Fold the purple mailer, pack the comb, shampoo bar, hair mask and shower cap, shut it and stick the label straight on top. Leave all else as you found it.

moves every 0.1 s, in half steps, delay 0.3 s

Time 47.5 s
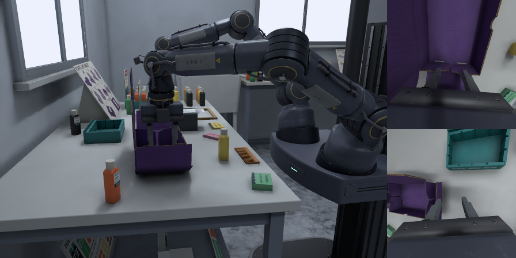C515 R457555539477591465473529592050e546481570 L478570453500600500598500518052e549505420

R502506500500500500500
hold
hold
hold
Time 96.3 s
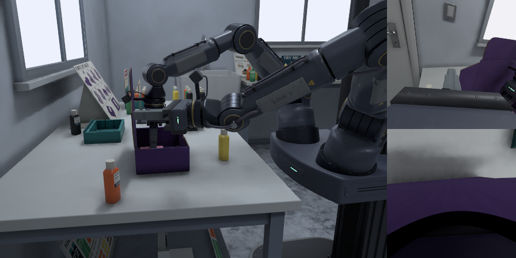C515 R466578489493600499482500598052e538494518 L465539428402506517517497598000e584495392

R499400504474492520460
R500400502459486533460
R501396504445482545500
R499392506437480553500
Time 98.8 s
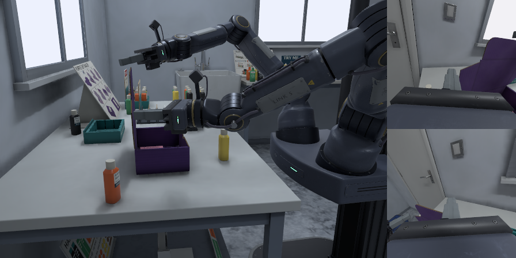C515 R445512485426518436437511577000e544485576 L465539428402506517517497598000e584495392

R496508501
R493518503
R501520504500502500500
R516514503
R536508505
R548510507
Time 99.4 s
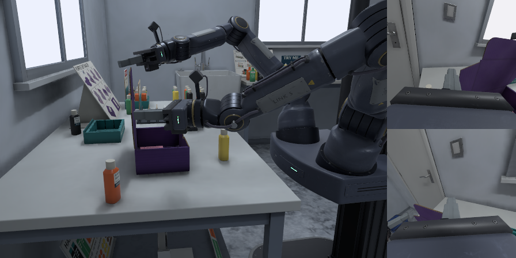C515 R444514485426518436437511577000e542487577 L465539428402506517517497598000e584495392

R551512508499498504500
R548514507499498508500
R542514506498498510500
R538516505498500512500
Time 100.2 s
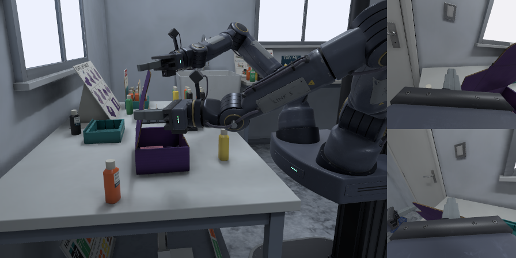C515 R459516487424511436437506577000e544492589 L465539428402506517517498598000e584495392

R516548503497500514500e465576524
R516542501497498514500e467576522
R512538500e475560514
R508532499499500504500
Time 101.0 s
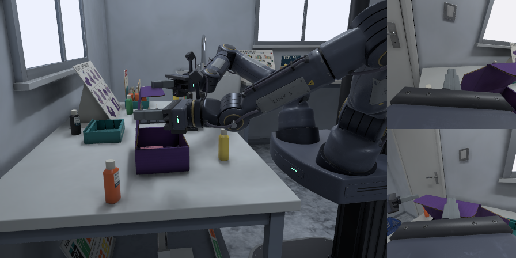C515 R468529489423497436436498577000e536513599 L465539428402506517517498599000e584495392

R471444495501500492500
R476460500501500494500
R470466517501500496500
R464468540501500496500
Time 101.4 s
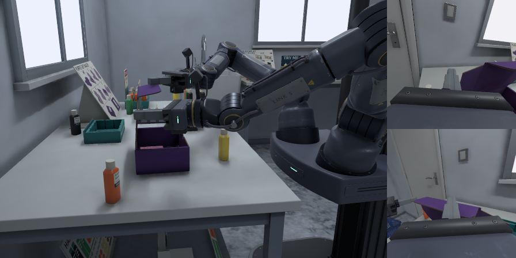C515 R464524488423499436436499577000e537508597 L465539428402506517517497599000e584495392

R464480573 L497498504
R466494597 L491500504
R463512601500504500500 L480502507
R459528588500508498500 L475504505
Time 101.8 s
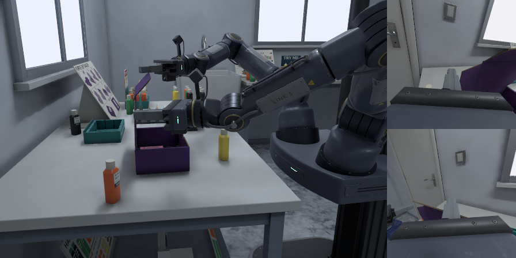C515 R457517491423503436436501577000e541501596 L465539428402506517517497598000e584495392

R449552566500514498500 L470506507
R443572542501520496500e467554502 L468506506
R447582525501520496500e458560494 L468504508
R458584517502516498500e463558493 L472504507500502500500
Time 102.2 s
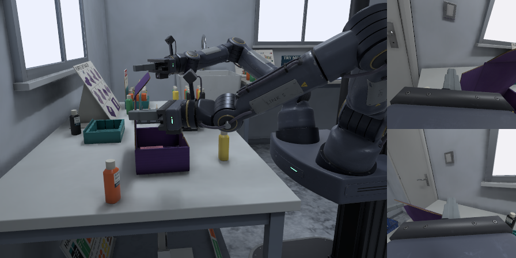C515 R450518509422504437437502578000e547506606 L461539429402506517517497598000e581497392

R480564509502508500500e474550497 L480502507
R493546503500504498500e486538501 L487502502
R502518502
hold
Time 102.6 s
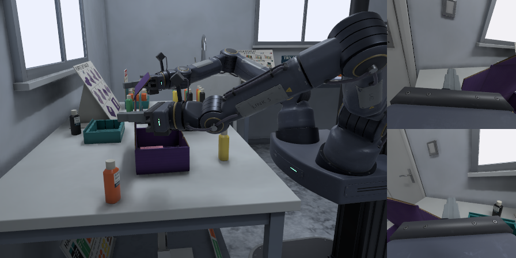C515 R438535518415506448449502586000e540518606 L454541431402506518518498598000e575500393

hold
R502498498 L502498500
hold
hold
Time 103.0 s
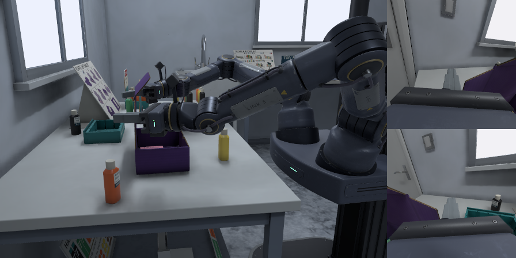C515 R437542519414507450450503587000e538523606 L452541431402506518518498598000e573501393

hold
hold
hold
R502498498 L502498498
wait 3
R505498493 L502498509
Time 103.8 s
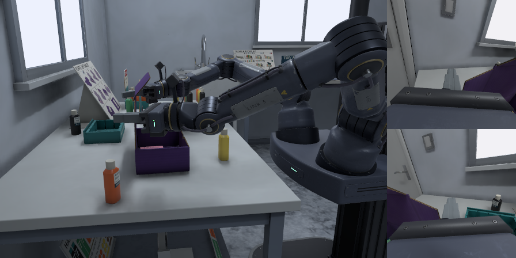C515 R437542518414507450450503587000e538523606 L452541431402506518518498598000e573501393

R509498485 L503500515
R511498486 L505500517
R512500490 L508498512
R515500495 L513498508
R521500498 L519500510
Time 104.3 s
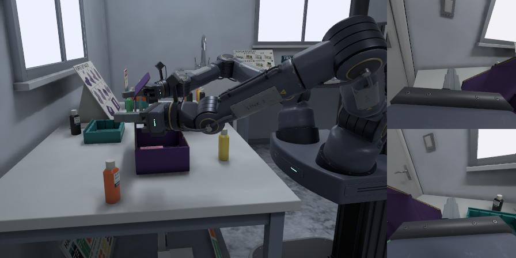C515 R437542517414507450450503587000e537523606 L452541432402506518518498598000e573501394

R523500496 L521500510
R525500497 L520502512
R527502495500500500500 L524502513
R532502494 L528504515
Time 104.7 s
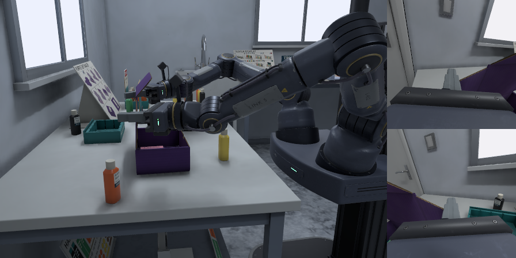C515 R440542516413507450450503587000e538522606 L454542434402506518518498598000e573499395

R537504489 L531504520
R539504485 L532504526
R539504479 L531504532
R535504476 L526504535
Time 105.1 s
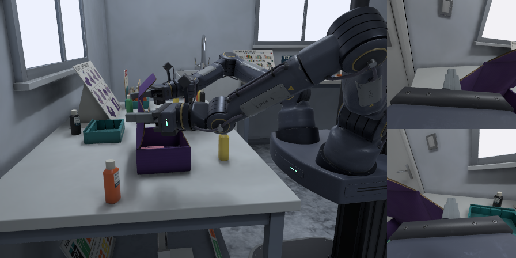C515 R445542516413507451451503587000e540521608 L459542436402506518518498598000e576497395

R532502471 L522504537
R528502471e488504490 L516502535
R522500471500496500500 L510500532500504498500
R517500475501492496500 L509500530501508496500
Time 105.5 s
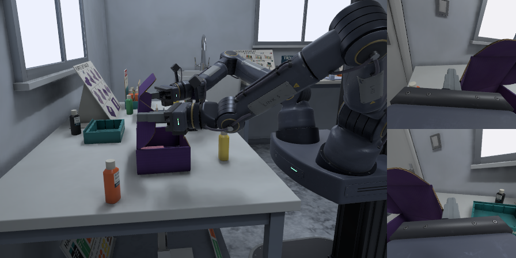C515 R453543513413507450450502587000e541519608 L465543441402506518518498598000e577494397

R513500482499484492500 L506500521503516492500
R512500488499478486500 L505500515505522487500
R514504492500476478500 L510504512508524479500
R519508495501476472500 L516508511509522471500
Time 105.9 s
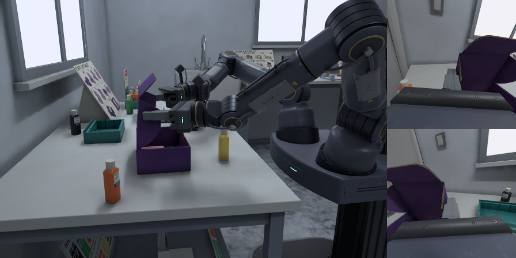C515 R457544507415508448448503586000e539519606 L467544448402508521520497598000e576493399

R527514499501480464500 L527514509510520465500
R534520502502484458500 L533520508511516461500
R538526501503490460500 L537526507511510461500
R538530503505496464500 L537530509509504465500
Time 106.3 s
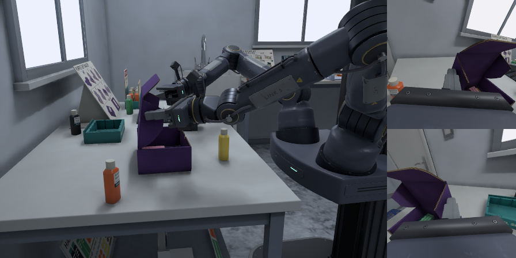C515 R459545506426520436437511577000e544512607 L469545450409520536534488593000e581495394

R538536505505498471500 L537536509505502471500
R536540505505500474500 L535540509503502474500
R532546504504500476500 L531546508502500476500
R526546503504500478500 L525548507504500478500
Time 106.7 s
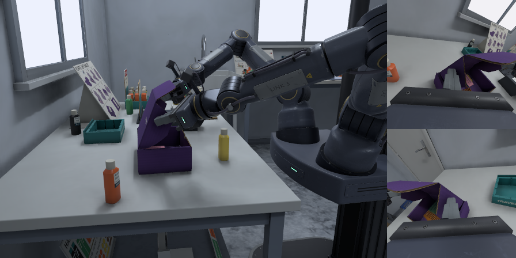C515 R465549507438537431436527572000e550496601 L475549451419538544536473589000e586495391

R520548502504498480500 L519550506504500480500
R516548501503498482500 L516548503503500482500
R510532500504500489500 L509530504502500488500
R506510501 L504510501
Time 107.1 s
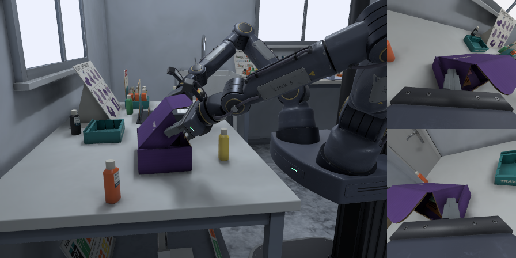C515 R472559508447551433442536573000e552490596 L482559453427551546530464588000e586493392

R501496514 L503496484
R498494530 L505492471
R497494526 L505494474
hold
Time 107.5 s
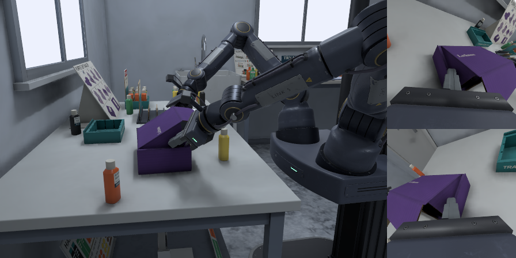C515 R474565508451557434446540574000e550490593 L484565453432557547527460588000e584495392

hold
hold
hold
hold
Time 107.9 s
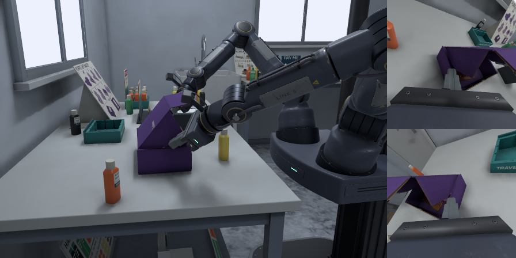C515 R474565513451557434445539574000e552489595 L484564449432557547527460588000e587496389

R507486507513482506540 L492496490493496493540
R515472517528466515540 L478492476487490481540
R522450533541462522540 L459484458478480467540
R527432542548464525540 L442478440470472456540
R527418531554464526540 L430468436464470453540e419476595
R524418511554464524540 L429470442464472455540
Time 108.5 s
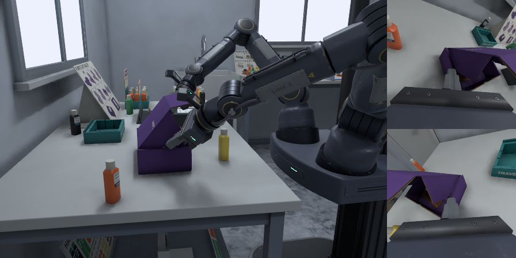C515 R475562514456561434435530570000e555486593 L482564446435563542522462590003e585492394

R517416477550462526529 L428472458469476460540
R509418451544462524500 L433474477473482469540
R507422432540462524500 L447482490480490478533
R506424424538464523500 L464488497486494485500
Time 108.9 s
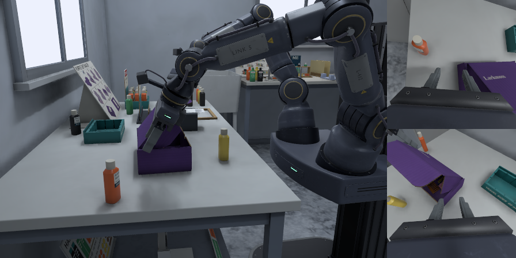C515 R480546520460575448416492553045e569473584 L468559434454588513494482598061e570486412

R507442418535468519500 L482494499493496493500
R506462416532472514500
R505490420533478510500
R504508421535482511500
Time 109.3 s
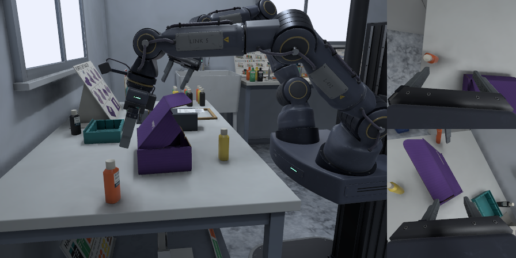C515 R481530507458582462409464522060e568470576 L457554431470595496483499599108e552496426

R503516442538490513500
R501512464539496517500
R501504486524500515500
R501500496509500506500
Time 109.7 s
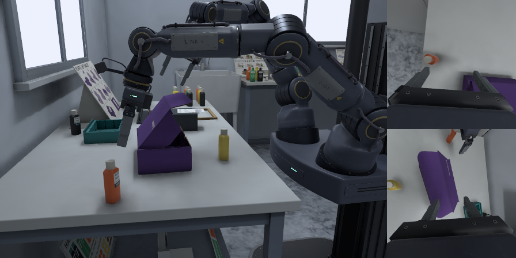C515 R482526490457587475411454496060e558472565 L456554431471596495482500598108e551497427

R502498502
L502498500
hold
hold
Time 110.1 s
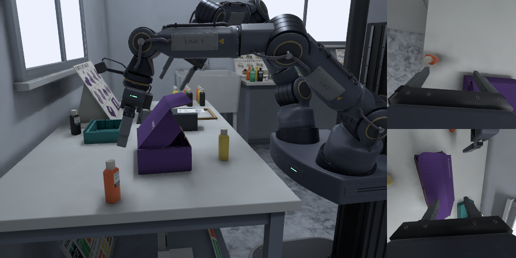C515 R482528485449586491416449485060e556472555 L456554431471596495482500598108e551497427

R506510501 L502504509
R510522502 L501510516
R515532505 L501516529
R521540506 L499520536
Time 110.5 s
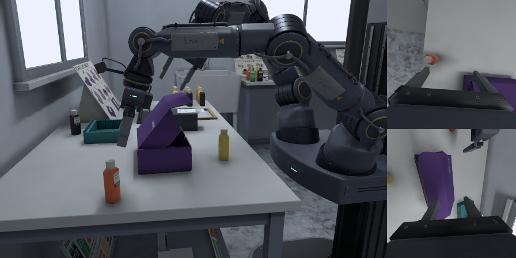C515 R482528485450586491416449485060e555472555 L456554431471596495482500598108e551497427

R524540504500498500500 L498522542
R524540504 L498522544
R522538504 L500522555
R518538503 L498518565
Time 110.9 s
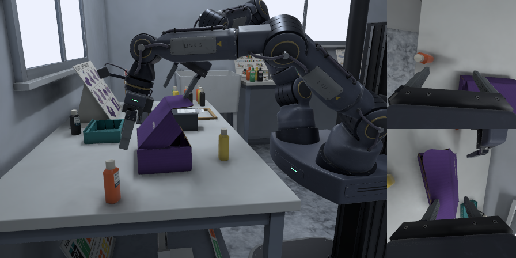C515 R485536486449586491416449485060e556472556 L455558437471596495482500598108e550497429

R514530503 L497518571
R508526501 L497522573
R500526500 L501524559
R492532499 L506526546
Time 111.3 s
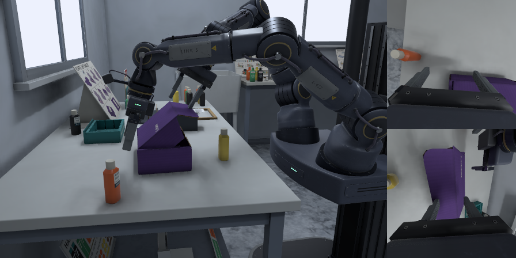C515 R489544486450586491416449484060e557471557 L454563449471596495482500598108e548498434

R484530497 L507524528
R480524496 L508520514
R478518496 L505510505
R476514496
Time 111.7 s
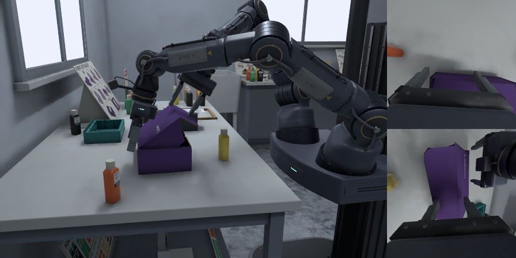C515 R489549486450586491416449484060e555472556 L454568460471596495482500598108e546500441

R472510495
R472506495
R476504496 L508506503
R482508497
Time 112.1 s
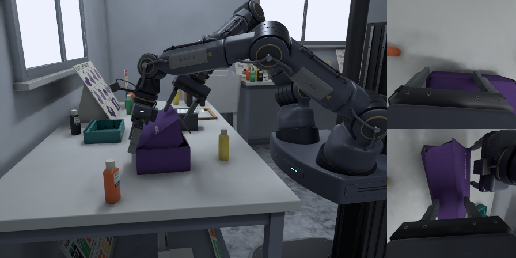C515 R484554485450586491415450484060e552474553 L454570461470595495482500598108e545499441

R494524499500500500500
R504538503501500494500
R509534504503500484500
R511522504504502476506 L506502501
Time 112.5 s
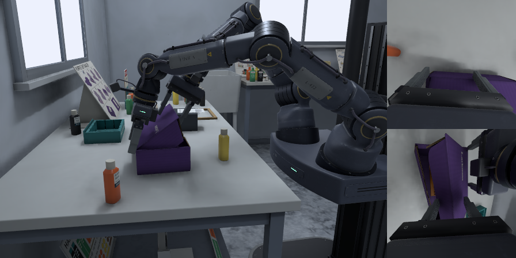C515 R479556485450586491415450484060e548476552 L455570462470595495482500598108e546499441

R515516505505502471500 L503496496
R521518506506500469524 L500486490
R529518505505500472500 L496470479
R533522506504500476500 L495458471
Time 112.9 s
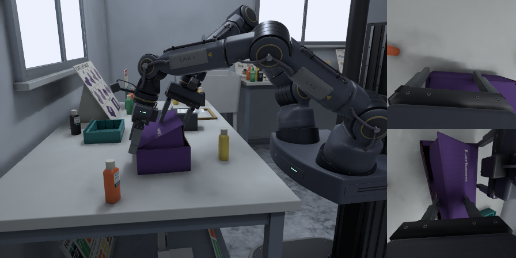C515 R481562485462592493409461483061e545479551 L455570462471595495481499598108e546499441

R526524505503500482500 L503460462
R516524503503500486500 L512462456e512488470
R510522500502500490500 L520466449
R508518499501500492500 L522468449
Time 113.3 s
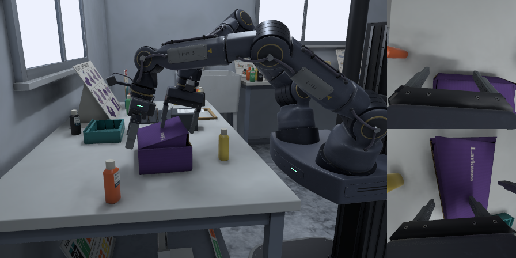C515 R486565486477597496404477482085e541482550 L454565458471596495482500598108e546499440

R506516501 L520474459
R502512500 L513482472
L507490485
hold
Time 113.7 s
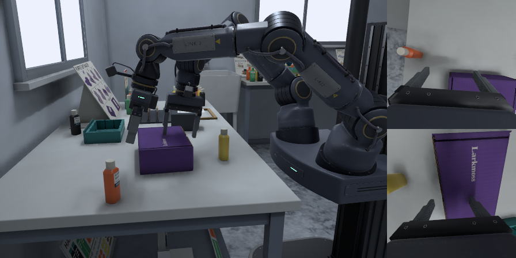C515 R488570486484599497403484482085e538485549 L457557446471596495482500598108e550495433

hold
hold
hold
R504496501 L509492504504502501500
R503480505501500496478 L519484508509504504460
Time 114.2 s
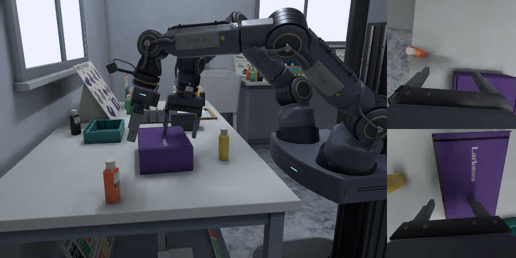C515 R488570486483599497403483482084e538485549 L459556444471596495482500598108e552494431

R506460521498500500500 L540476514525508509460
R512448545495500503500 L563470520539512511460
R518458577493500507500 L579468525546516513500
R523472604490500510500 L582472529550518513500
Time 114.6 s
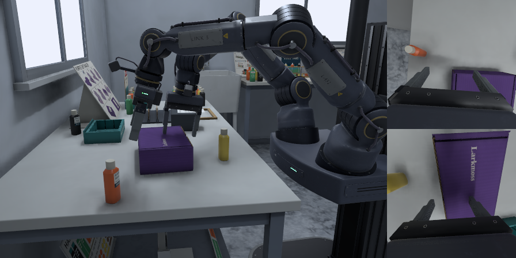C515 R488567487484599497403484482085e539484550 L461554445469595501484494599108e554492429

R524482620490502512500 L565478524541514512460
R527486627489502514500 L546484515529510509460
R527488631487502514500 L523492508515506505460
R529488631487500514500 L509498504506502501460
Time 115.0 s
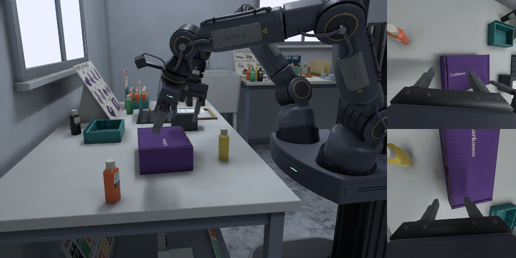C515 R492560505478597491404477483062e550477564 L476548450463586534497462592075e571484413

R527488627490500512500 L502498502500500498460
R529488629490502512500 L502500500500500498467
R529488629488502512500 L500500498500500500500
R527488629489500514500 L502500498
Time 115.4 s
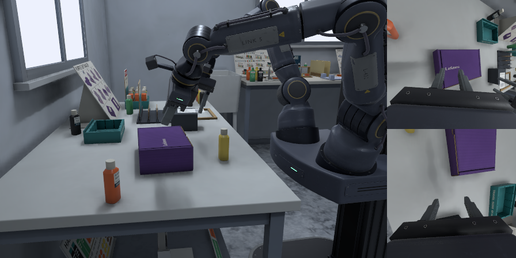C515 R497557532468593483407466487062e573469579 L480547451461581544501453588025e578484408

R526488623489500514500 L502498500
R524488612490500512500
R519490585492500509500
R512492555497498506500
